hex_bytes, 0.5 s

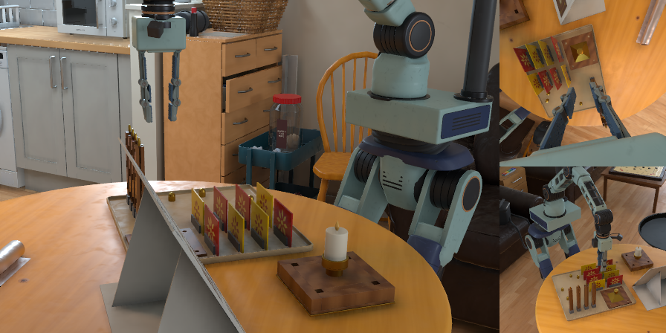R -173 273 1287, 0 100 0, -95 0 -32, 36. Base. Camera 535, 1 29 96, 100 -2 0

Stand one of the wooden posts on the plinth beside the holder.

5BC99597C800800800BE0800800800
